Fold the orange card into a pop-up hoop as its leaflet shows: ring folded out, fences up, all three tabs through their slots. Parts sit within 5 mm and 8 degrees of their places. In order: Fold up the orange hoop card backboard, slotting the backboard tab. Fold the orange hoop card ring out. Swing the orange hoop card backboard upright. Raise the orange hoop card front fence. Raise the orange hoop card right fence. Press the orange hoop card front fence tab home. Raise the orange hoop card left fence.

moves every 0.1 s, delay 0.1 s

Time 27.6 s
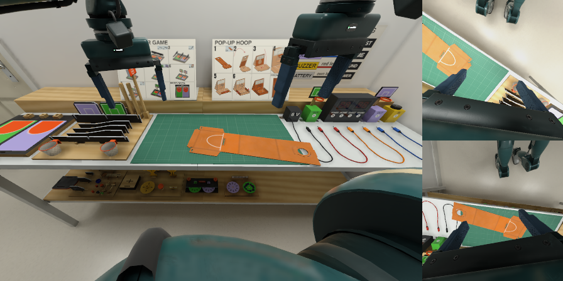C542 R550532319500600500406499465110e612494282 L457541334500600501407500465110e415499273

hold
R500498500 L500498500
R500492500e500492500 L500492500e500492500
R500485500e500484500 L500485500e500484500
R500479500e500479500 L500479500e500479500
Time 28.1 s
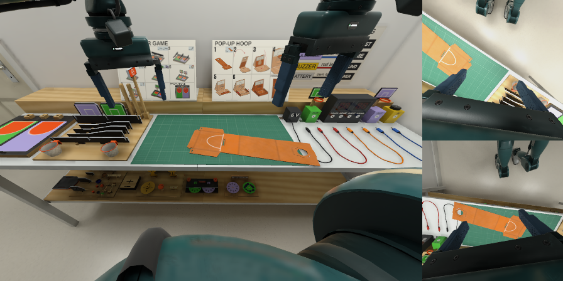C542 R550532319500600500406499465110e612495282 L457540334500600501407500465110e415500273

R500474500e499477499 L500474500e501478500
R500474500e499477499 L500474500e501478500
R500479500e500479500 L500478500e500479500
R500480500e500480500 L500480500e500479500
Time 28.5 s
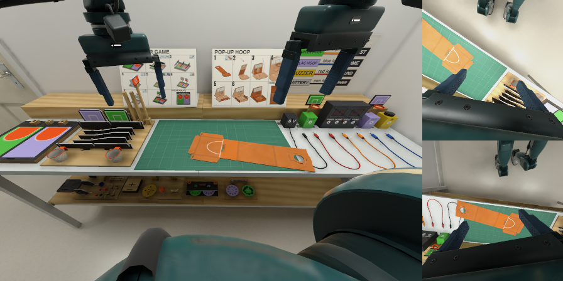C542 R550530319500600500406500465110e612495282 L457539335500600501407500464110e416500273

R500480500e500480500 L500481500e500480500
R500480500e500480500 L500481500e500480500
R500480500e500480500 L500480500e500480500
R500481500e500480500 L500480500e500480500
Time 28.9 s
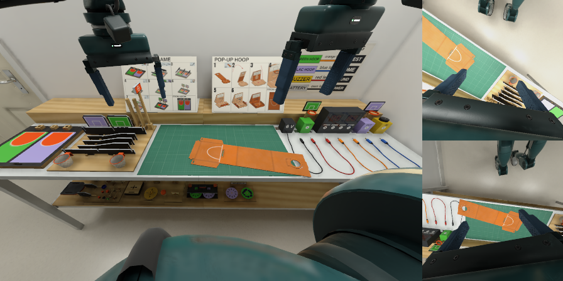C542 R550530319500600500406499465110e612495282 L457539335500600501407500464110e416500273

R500483500e501481501 L500482500e499481500
R500488500e502484501 L500488500e498483500
hold
L500500500
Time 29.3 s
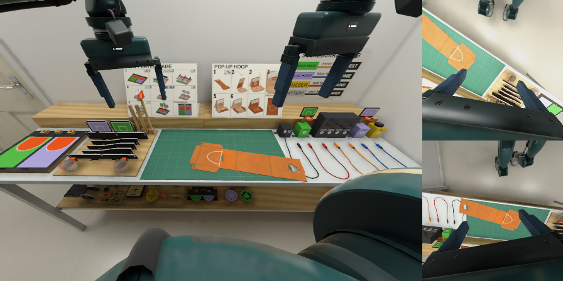C542 R550532319499600500406499465110e612495282 L457541335500600501406500465110e415500273

hold
hold
hold
hold
B501497497
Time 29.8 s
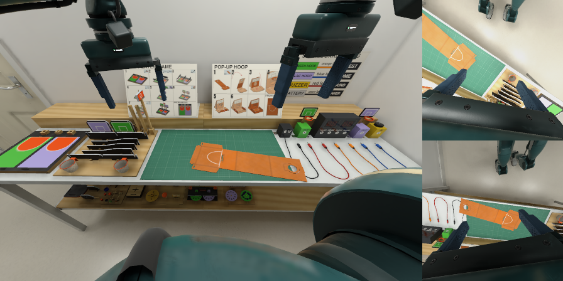C542 R550532319500600500406499465110e612494282 L457541334500600501407500464110e415499273

B503493493
B504488488
B506483483
B508479479
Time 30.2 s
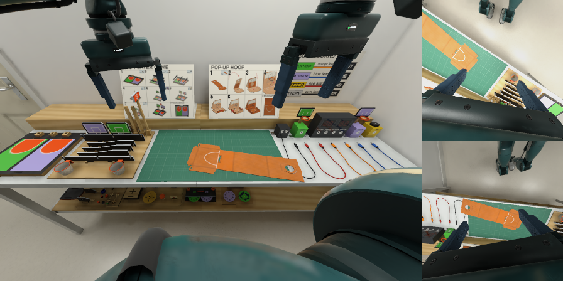C542 R550532319500600500406500465110e613494282 L457541335500600501407500465110e416499273

B509475475
B509472472
B510469469
B512466466
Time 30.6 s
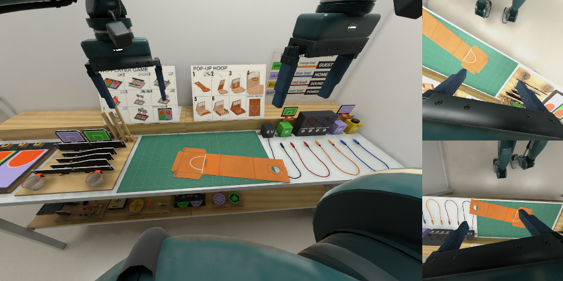C542 R550532319500600500406500465110e612494282 L457541334500600501407500464110e416499273

B512464464
B512463463
B513463463
B513463463
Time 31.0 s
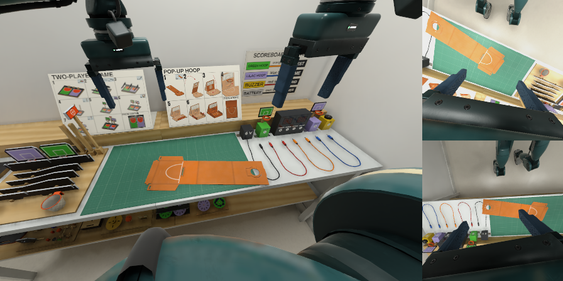C542 R550532319500600500406499465110e612494282 L457541334500600501407500464110e415499273

B512464464
B512465465
B511466467
B510469469
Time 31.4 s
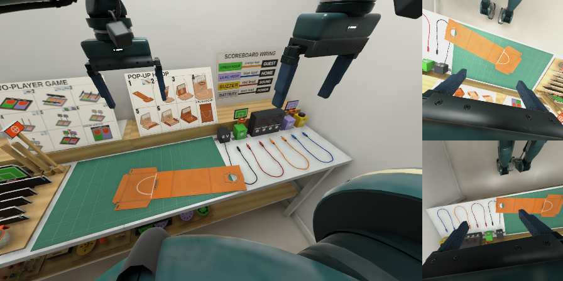C542 R550532319499600500406499465110e612494282 L457541334500600501407500464110e415499273

B509472472
B509476475
B508480479
B506484484
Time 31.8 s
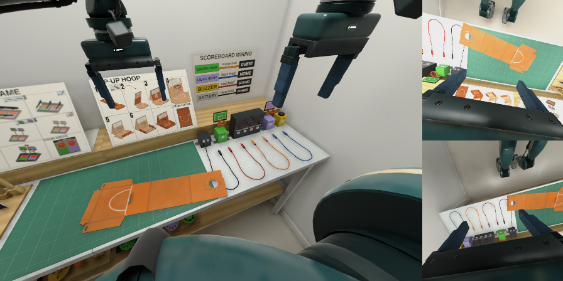C542 R550532319499600500406499465110e612494282 L457541334500600501407500464110e415499273

B504489489
B502494493
hold
hold
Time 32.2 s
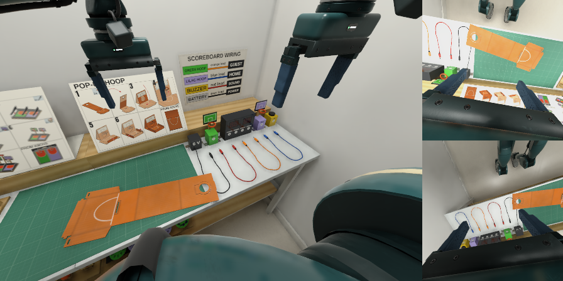C542 R550532319499600500406499465110e612494282 L457541334500600501407500464110e415499273

hold
hold
hold
R500503504501507500460 L501502499500499500462
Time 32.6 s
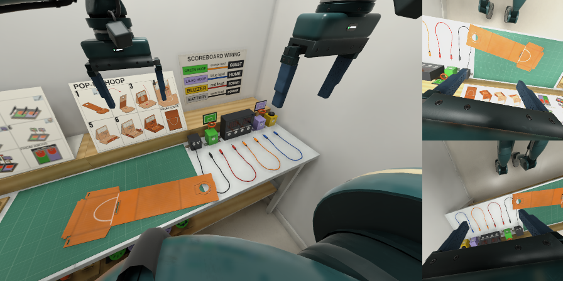C542 R550532319500600500406499465110e612494282 L457541334500600501407500464110e415499273

R501506508502515499460 L502504498500497500500
R502511514503526499460 L504508498500495500500
R502516520504536499460 L506512497500493500500
R503519524505543500460 L508516495500490500500
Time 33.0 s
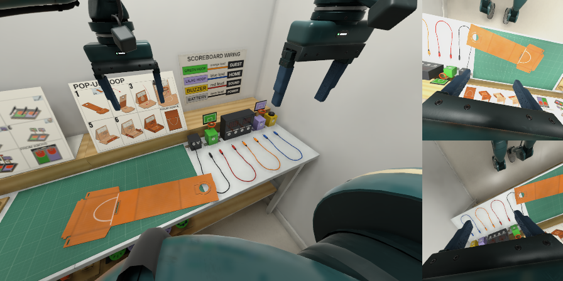C542 R550535323501600502401501487088e611493282 L458543334500600501408500461089e415499273

R505520524506545501463 L510518493500488500500
R506520523506545502500 L512521492500487500500
R506521523507546503500 L513523492500486500500
R505521523507546505500 L512524492500485500500
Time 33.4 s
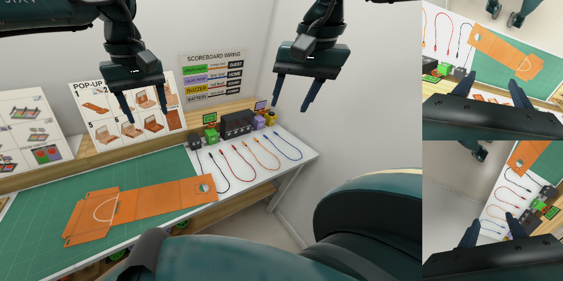C542 R552544333504600508414499552052e608489282 L462551331500600501416500445072e414501274

R505522521507546507500 L512524492500485500500
R505522520506545508500 L513524492500485500500
R505522520506545510500e500502505 L513523492500485500500e505501503
R504522519505544512500e504507506 L513523493500485500500e506500503
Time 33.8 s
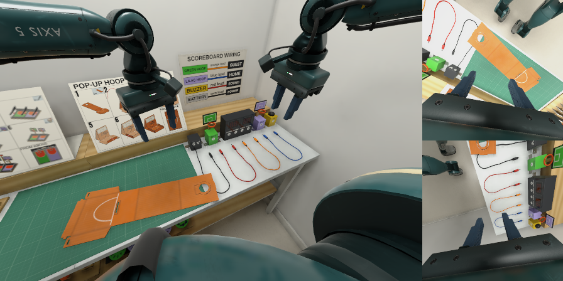C542 R554553342503599515468487594042e605486283 L468561328499600501431500428072e415502275

R504522517504544514500e503505504 L513523493500486499500e506502504
R503522517504544516500 L513524492500486499500
R502522516503543517500 L513524492500485500500
R502522515502542519500 L513524492500485500500
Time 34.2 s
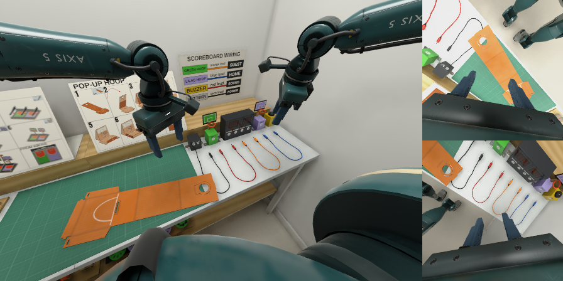C542 R556563350495598521536482591042e606488285 L474572324500600501448501414072e417503277

R502521515501542521500 L513523492500485500500
R500520514500541522500 L513523492500485500500
R500520513500539524500 L513523492500485500500
R500519512500538526500 L512524492500486500500
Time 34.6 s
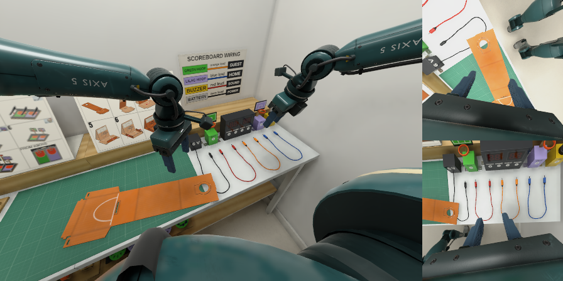C542 R557573357482594530586500551042e607490286 L479582321499600500470500405072e421505280

R500518512499537528500 L513524492500486500500
R499516511499536530500 L513524491500485500500
R499515510499534531500 L513523492500485500500e515503506
R500513509500533533500 L512523492500485500500e516503506
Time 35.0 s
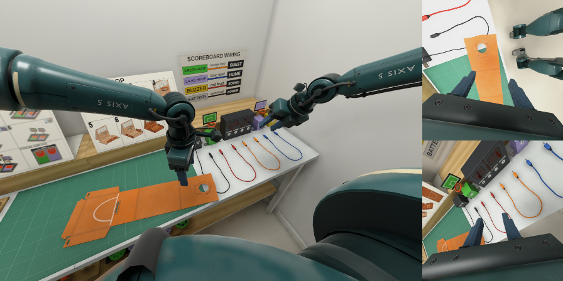C542 R556581362465583544592540498042e609493286 L485593317499600500491500400072e427507283

R501513508500532534500 L512523492500486500500e515505506
R502512507501531534500e510518507 L512524494500487500500e515507507
R503511506501531535500 L511524496500488500500
R502511505500530535500 L510522498500491500500
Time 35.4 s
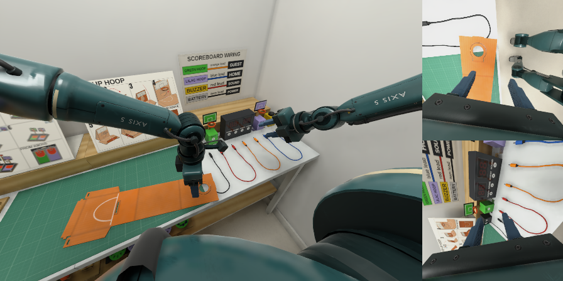C542 R557587365454562564550577461042e611498289 L491603314499600500513500401072e434509286

R500511503499528536500 L509522500500493500500
R496511501499527538500e525559497 L508522503500495499500
R493510499498525539500 L507522506e506520507
R490510496497522540500 L505521508e502526508
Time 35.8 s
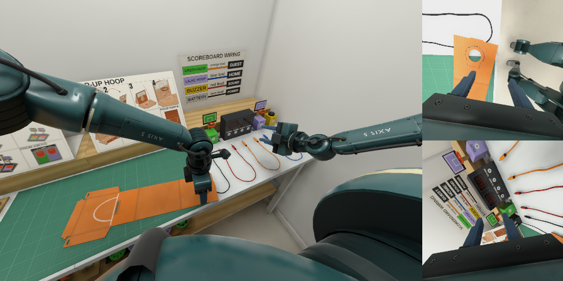C542 R556592366459538583483586452042e622519289 L495613314500600500524500403072e439515289

R486508494497518541500 L504521508e499528507
R485507490497516543500 L505519507501500500500e499529506
R486505488496514544500 L505517507e498527504
R486503485495511544500e497547486 L503515506e500521503
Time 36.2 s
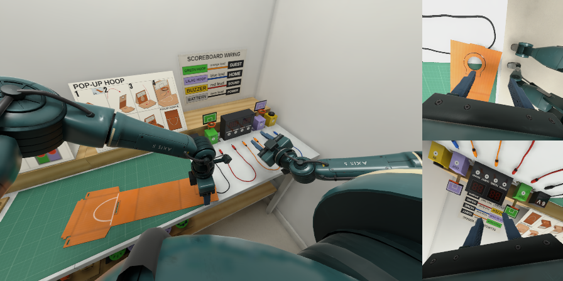C542 R550596363467519592424552462042e627547285 L497622318500600500525500403072e439527292

R486501483495508544500e496543482 L502512505e501516502
R488501480494507545500 L502508503
R489500478494505545500 L502505502
R490499476494503544500
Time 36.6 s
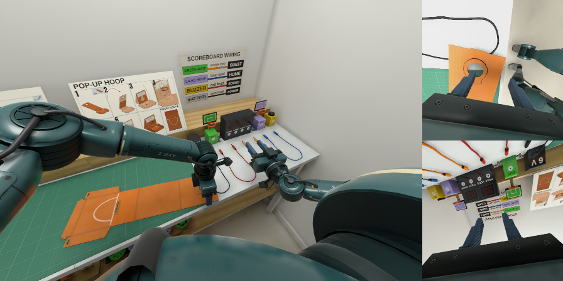C542 R544597356472507596404489473042e625566278 L498628320500600500525500403072e440534293

R492499477494503540500e495521480
R494500482495502530500e497514485
R496500488496500520500
R499500494498500510500
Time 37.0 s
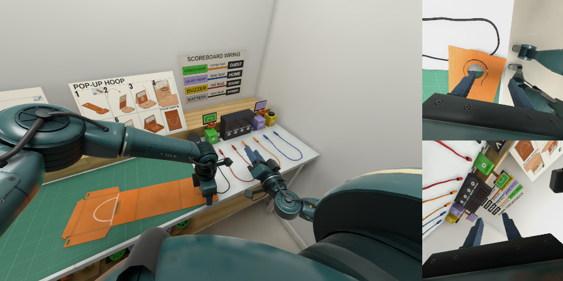C542 R540597346475501597426436481042e623576270 L498628320500600500525500403072e440535293

hold
hold
hold
L499504500
L498509500
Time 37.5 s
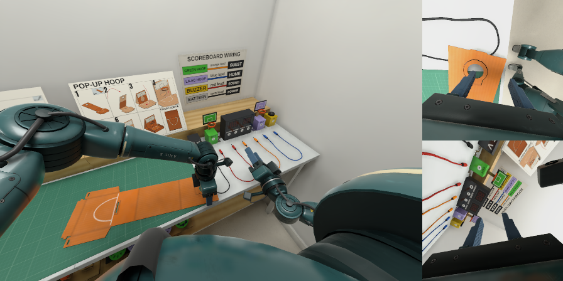C542 R540597345475500597432429483042e622576268 L498628320500600500525500403072e440535293

L497512500
L498512501e497514501
L499511501e497517500
L499509500e498514500
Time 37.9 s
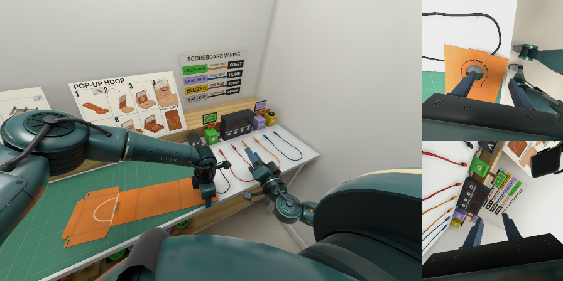C542 R540597345475500597432429483042e622576268 L497633320500600500525500403072e440539293

L500507500
L500505500
hold
hold
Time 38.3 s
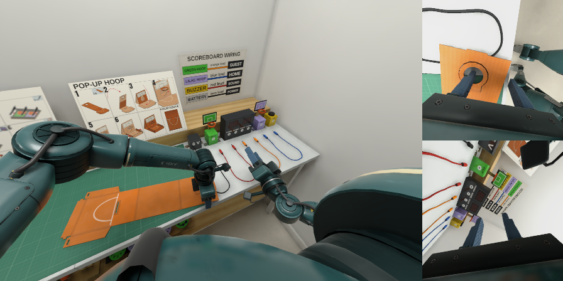C542 R540597345475500597432429483042e623576268 L497636320500600500525500403072e439542293

L500501500499500500464
hold
hold
hold
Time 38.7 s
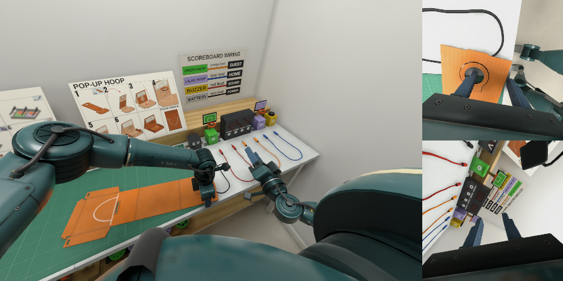C542 R540597345475500597432429483042e623576268 L497636321500600500525500403060e439543293

hold
hold
hold
L500498501500500499500
L500494504500500497500
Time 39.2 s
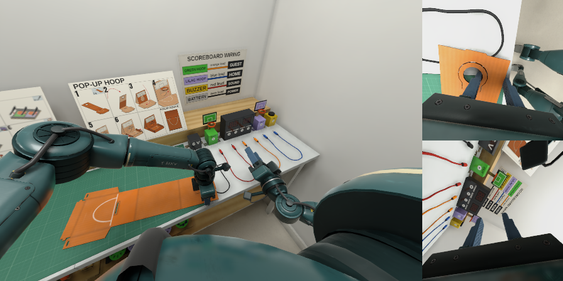C542 R540597345475500597432429483042e623576268 L497636321500600500525500403046e439543293

L499487510501500495500
L498483515502500494500
L497480518502500493500
L496481518502501493500
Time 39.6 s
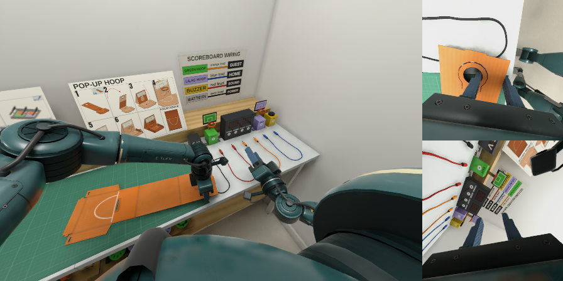C542 R540597345475500597432429483042e623576268 L497631324506600502525500403046e435541292

R499500500e501497506 L498488511501501495500
Re501493511
Re501492512 L500500501
R497502499500500501500 L498495507501500498500
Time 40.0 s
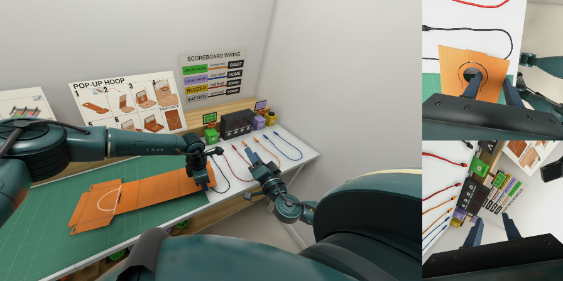C542 R540597345475500597432429483042e623575270 L496626329513599503524500403046e431540291

R491503497500500502500 L496488515501500495500
R482505494499500503500 L494483521501500493500
R473508491498500505500 L494483521502500492500
R466510489498500507500 L493482520502500492500
